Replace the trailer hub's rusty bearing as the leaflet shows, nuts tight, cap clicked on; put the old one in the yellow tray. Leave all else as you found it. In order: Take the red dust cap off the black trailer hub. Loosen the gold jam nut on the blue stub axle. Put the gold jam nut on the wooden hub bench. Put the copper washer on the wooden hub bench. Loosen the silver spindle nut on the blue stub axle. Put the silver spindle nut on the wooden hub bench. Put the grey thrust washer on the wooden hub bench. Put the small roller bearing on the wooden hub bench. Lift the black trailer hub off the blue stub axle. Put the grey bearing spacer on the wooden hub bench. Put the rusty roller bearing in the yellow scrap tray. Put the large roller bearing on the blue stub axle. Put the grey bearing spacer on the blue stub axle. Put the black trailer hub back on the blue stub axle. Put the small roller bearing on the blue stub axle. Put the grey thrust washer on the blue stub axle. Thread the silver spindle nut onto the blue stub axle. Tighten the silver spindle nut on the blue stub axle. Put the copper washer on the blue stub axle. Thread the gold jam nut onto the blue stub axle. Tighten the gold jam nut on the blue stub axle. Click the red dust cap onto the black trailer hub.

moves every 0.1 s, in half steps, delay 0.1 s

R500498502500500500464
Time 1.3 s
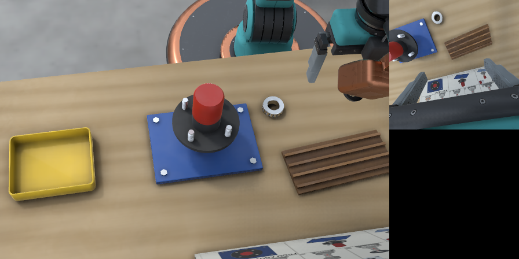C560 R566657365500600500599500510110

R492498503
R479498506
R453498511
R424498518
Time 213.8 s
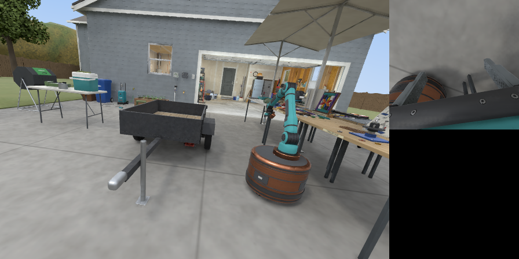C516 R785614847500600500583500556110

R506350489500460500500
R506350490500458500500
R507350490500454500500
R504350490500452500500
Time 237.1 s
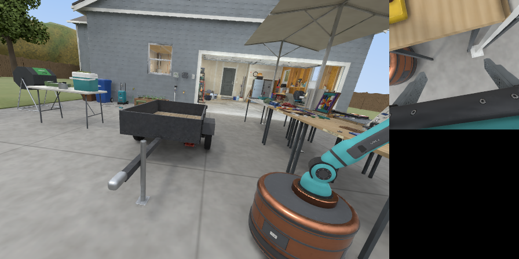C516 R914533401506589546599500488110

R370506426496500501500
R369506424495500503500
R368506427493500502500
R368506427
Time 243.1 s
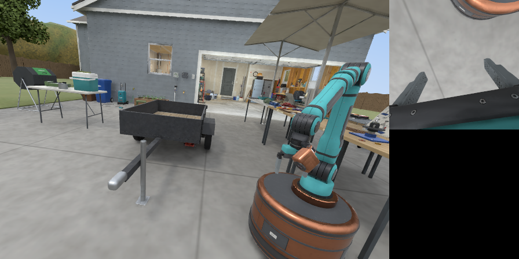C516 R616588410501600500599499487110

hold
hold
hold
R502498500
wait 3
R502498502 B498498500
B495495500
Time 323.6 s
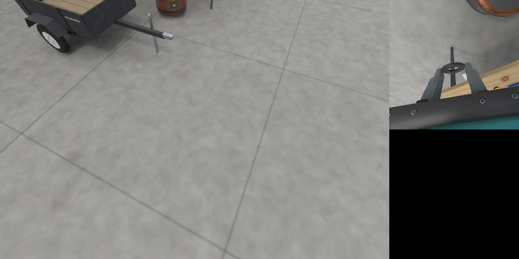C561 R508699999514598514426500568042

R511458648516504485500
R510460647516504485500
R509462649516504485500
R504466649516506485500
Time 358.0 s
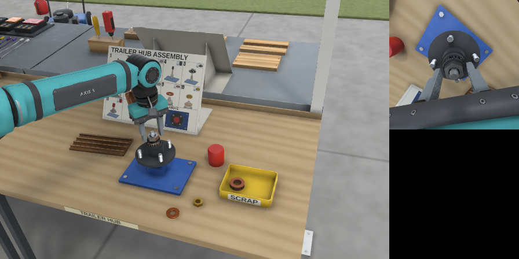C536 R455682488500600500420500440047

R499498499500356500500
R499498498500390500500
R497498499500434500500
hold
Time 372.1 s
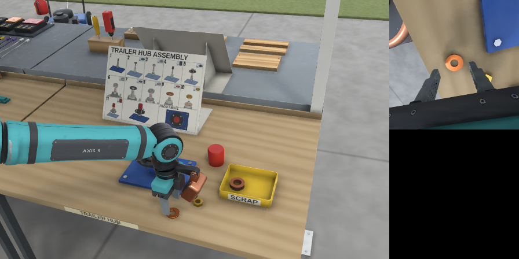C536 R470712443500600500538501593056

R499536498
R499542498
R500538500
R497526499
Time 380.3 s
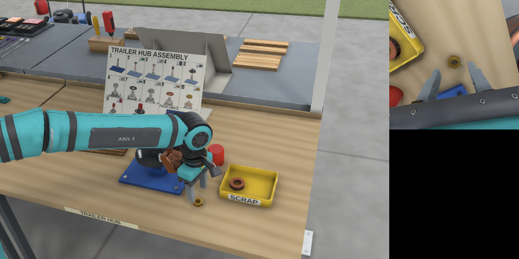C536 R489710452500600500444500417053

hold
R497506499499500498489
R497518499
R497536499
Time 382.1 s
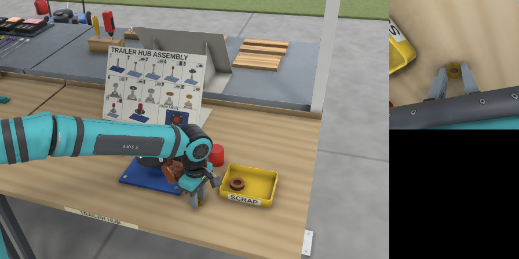C536 R489720452500600500444500417027

R495442503500488500500
R491406508500474500500
R480378518500460500500
R469364530500450500500
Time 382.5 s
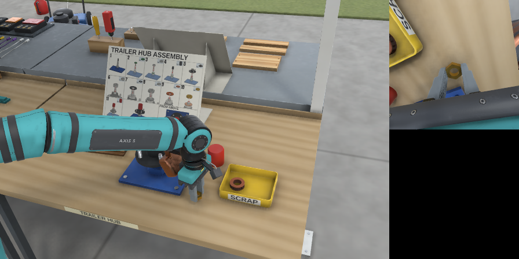C536 R488711453500600500451500413027

R455366544500442500500
R442374558500436500500
R431386570500432500500
R421398581500428502500
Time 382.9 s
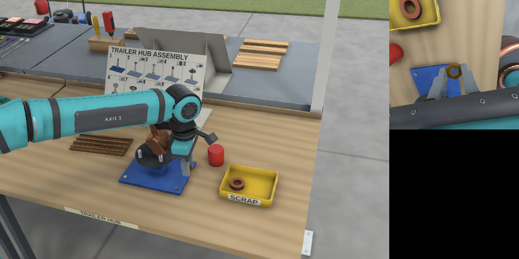C536 R482690460501600500481500402027

R412412589500428502500
R406426596500428502500
R404444597500432500500
R408460595502436500500
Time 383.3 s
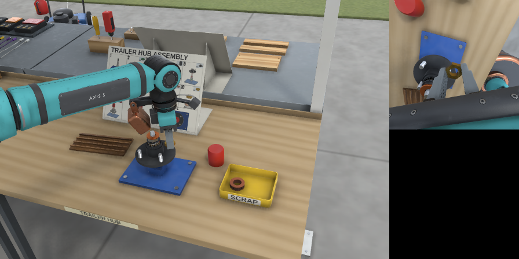C536 R468676474500600499521499402027

R422476579502442501500
R441492558502448501500
R462500536502460501500
hold
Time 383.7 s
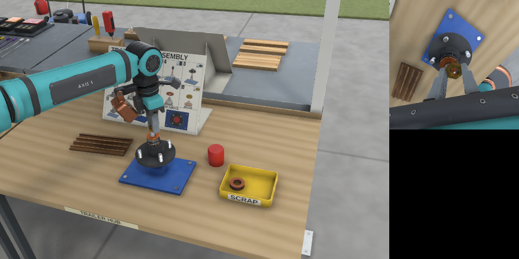C536 R456673487501600500550500414027

hold
hold
hold
R498510499
R498522499
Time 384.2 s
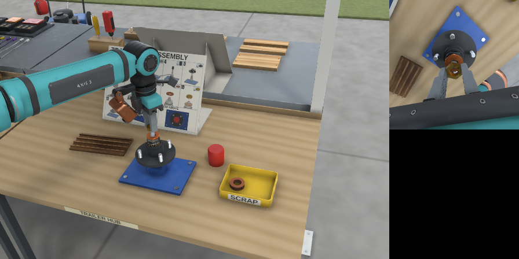C536 R455673488500600500556500417027

R498528499
R498524499500508500500
R498512499500546500500
R498504499500590500500
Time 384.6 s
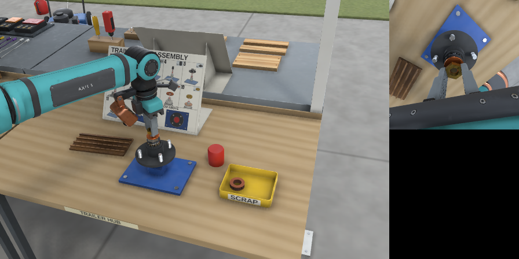C536 R455677488500600500556500417027

R498502499500628500500
R498502499500644500500
R498502500500650500500
R498502500500652500500
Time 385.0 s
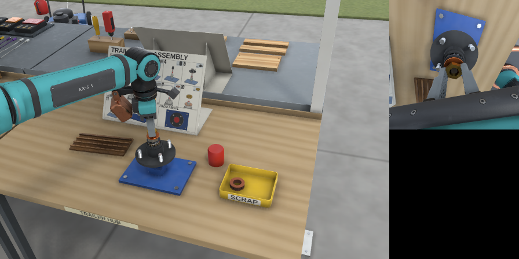C536 R455677488500600500502500400027

R498502500500652500500
R498502501500652500500
R499502498500652500500
R499502499500652500500
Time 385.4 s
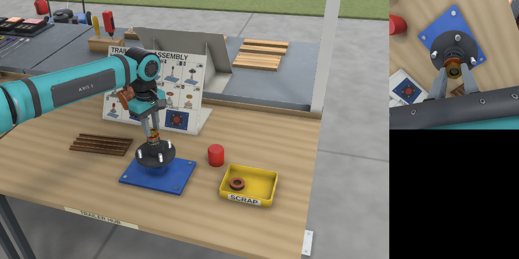C536 R455677488500600500427500431027

R498502499502652501500
R498502499502652501500
R498502500500652500500
R498502500500652500500
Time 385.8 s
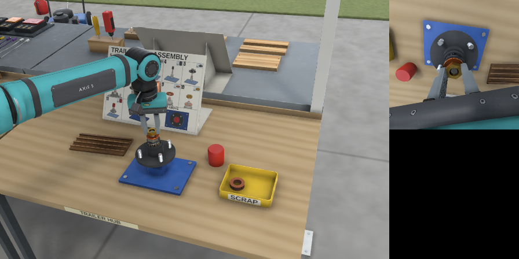C536 R455678488500600500400500508027

R498502501500652500500
R500502500502652499500
R500502500502652499500
R500502500501652498500
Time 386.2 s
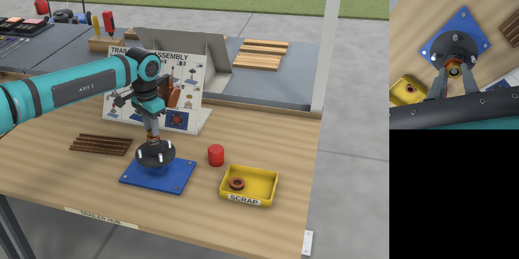C536 R455678488500600500439500579027

R500502500500652500500
R500502500500654500500
R500502500500654500500
R500502500500652498500
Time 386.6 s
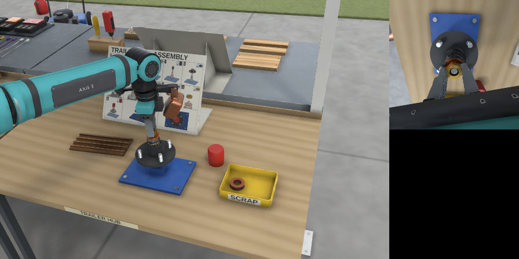C536 R455678488500600500518500598027

R500502500500652500500
R499502498500652500500
R499502499500652500500
R498502499500652500500
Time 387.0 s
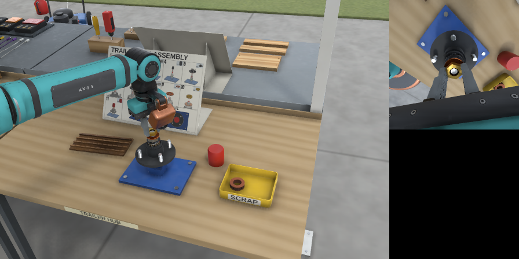C536 R455678488500600500585500552027

R498502499500652500500
R498502500500644500500
R498502500500606500500
hold
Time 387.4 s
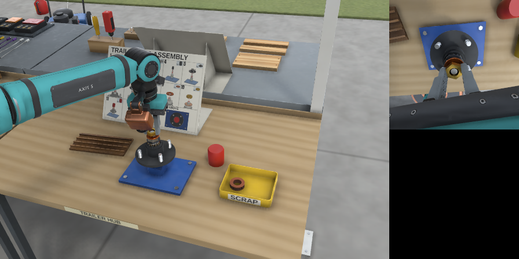C536 R455678488500600500596500472027

R499500498500524500500
hold
hold
hold
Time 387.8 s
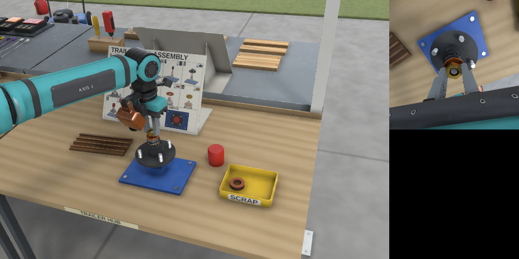C536 R455678488500600500585500448027

R499500498500468500515
R499498498500432500500
R497496499500394500500
R497494499500372500500
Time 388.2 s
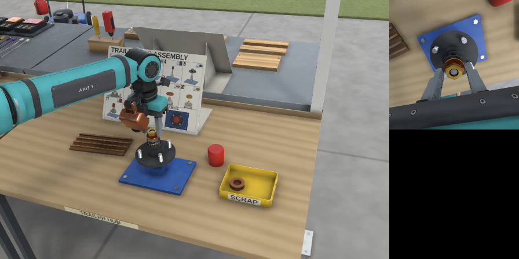C536 R455678488500600500594500466042

R498496499500360500500
R498498498500356500500
R498498500500354500500
R498498499500352500500
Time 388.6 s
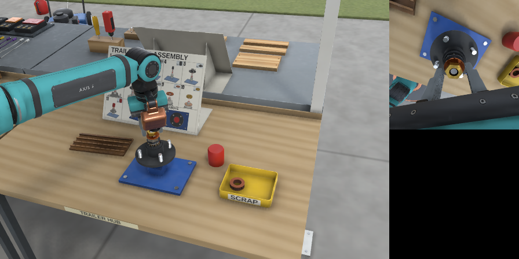C536 R455678488500600500592500540042

R498496499501352498500
R498496499501352498500
R499496498502352499500
R497498499500352500500
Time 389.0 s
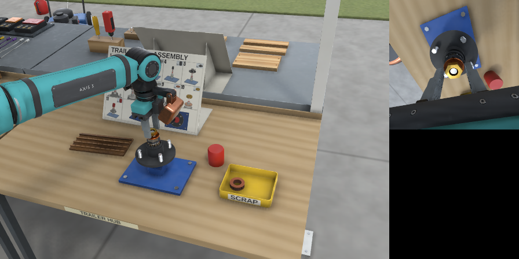C536 R455678488500600500533500594042

R498498499500352500500
R498498498500354500500
R498498498500354500500
R498498499501354498500
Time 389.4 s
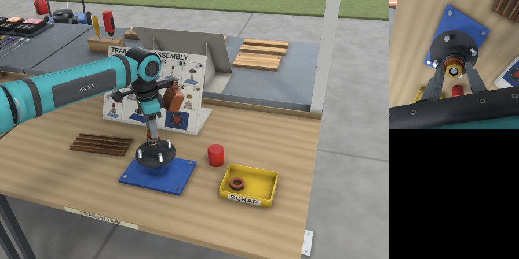C536 R455678488500600500454500589042

R498498499500352500500
R499496499500352500500
R499496498500352500500
R497498499500352500500
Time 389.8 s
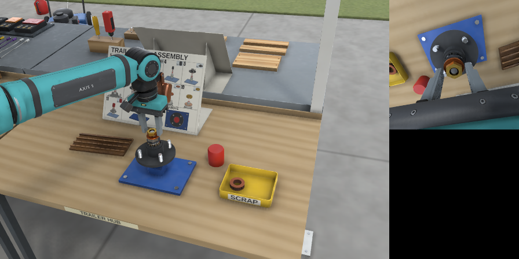C536 R455678489500600499404500527042

R498498498500352500500
R498498498500352500500
R499498498500354502500
R498498499499354502500
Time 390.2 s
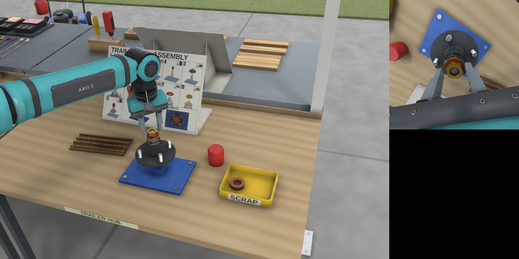C536 R455678488501600500414500448042

R498498499500354500500
R497498500500356500500
R497496499500388500500
hold
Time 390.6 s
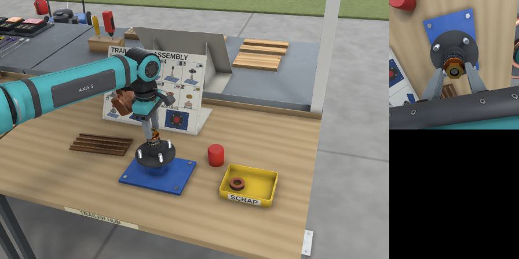C536 R455678488500600500478500403042

R498498498500472500500
R498498498
hold
hold
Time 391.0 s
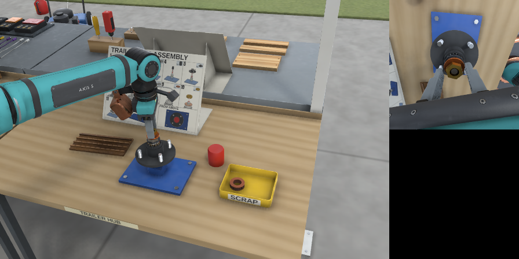C536 R455678488500600500497500400042

R498498498500500500460
R498498498500500500460
R498498498500500500462
hold
R498498500500518500500
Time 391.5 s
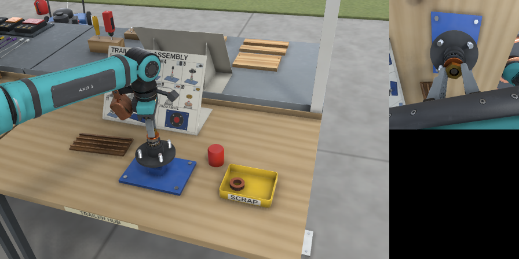C536 R455678488500600500497500400027

R498498500500560500500
R498498500500604500500
R498498500500634500500
R498498499500646500500
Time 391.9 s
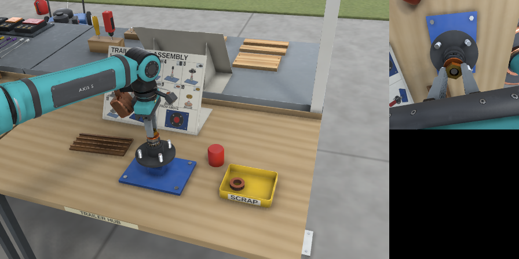C536 R455678488500600500473500404027

R499498498500648500500
R499498498500650500500
R498498499500650500500
R498498499500650500500
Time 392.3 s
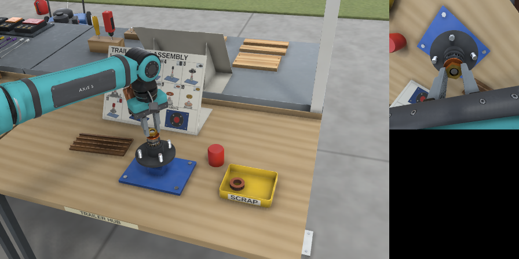C536 R455678488500600500412500453027

R498498499500650500500
R498498500500650500500
R498498500500650500500
R500498500500650500500
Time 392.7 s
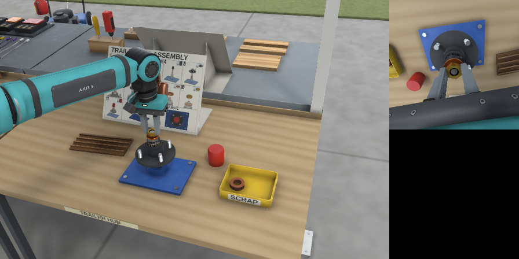C536 R455678488500600500406500534027

R500498500500650500500
R500498500500650500500
R500498500501650498500
R500498500501650498500
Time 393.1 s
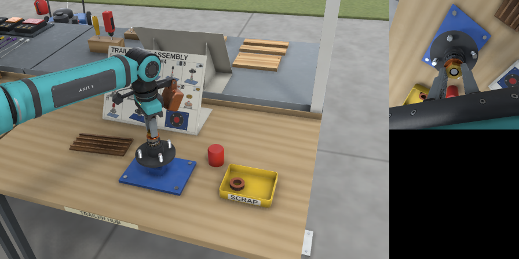C536 R455678488500600500461500592027

R500498500500650500500
R500498500500650500500
R500498500500650500500
R499498498500650500500
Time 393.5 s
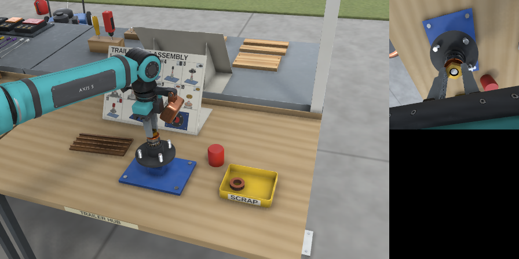C536 R455678488500600500542500591027

R499498498500650500500
R499498499500650500500
R498498499500650500500
R498498499500650500500
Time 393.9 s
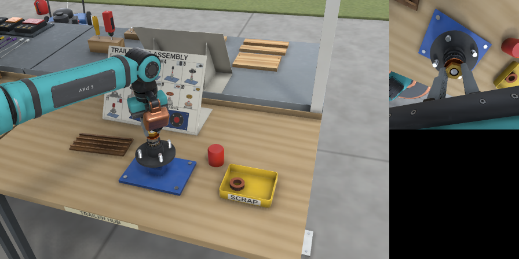C536 R455678488500600500595500530027

R500498498500640500500
R500498498500600500500
R499498498500556500500
hold
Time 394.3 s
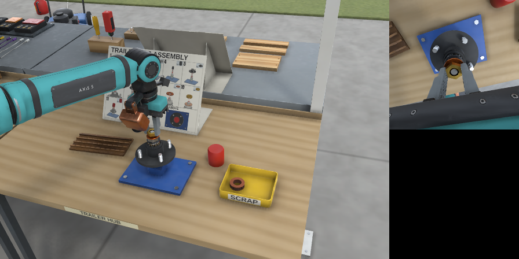C536 R455678488500600500590500456027

hold
hold
R499498498500494500515
R499498498500468500500
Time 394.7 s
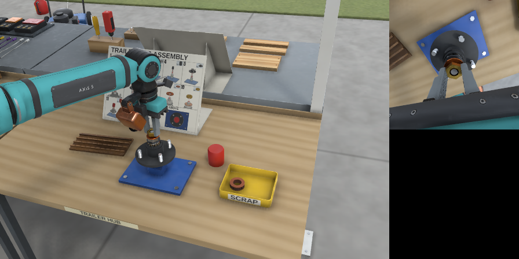C536 R455678488500600500585500448027

R499496498500434500500
R497496499500398500500
R497496499500374500500
R498498499500360500500
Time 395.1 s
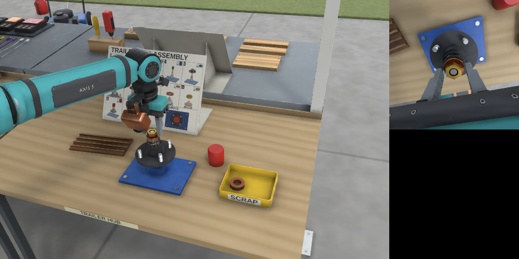C536 R455678488500600500596500473042

R498498498500354498500
R498498500500352498500
R498498499501352498500
R498498499500352500500
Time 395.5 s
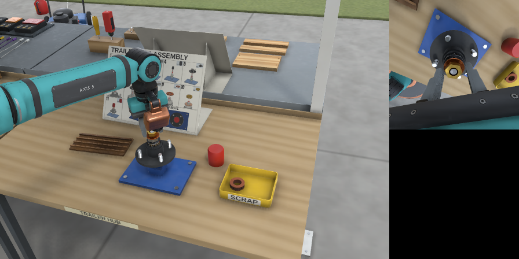C536 R455678488500600500587500549042

R498498499500352500500
R499496498500352500500
R497496499500354500500
R498496499500354500500
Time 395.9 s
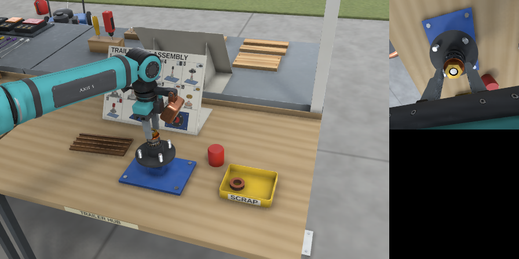C536 R455678488500600500523500597042

R498498498500354500500
R498498498500352500500
R498498499502352501500
R497498498502352501500
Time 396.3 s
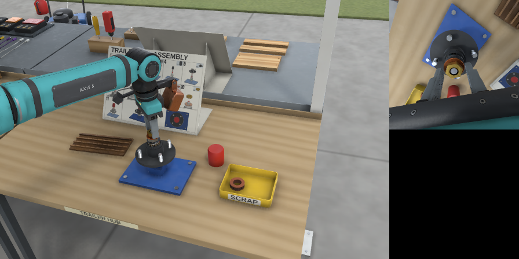C536 R455678488500600499446500584042

R499498499500352500500
R499498498500352500500
R497498499500352500500
R498498498500354500500
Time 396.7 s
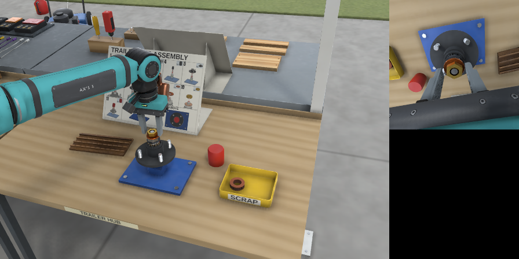C536 R455678488500600500401500517042

R498496498500354500500
R498496500500354500500
R498496499500352500500
R498498499500352500500
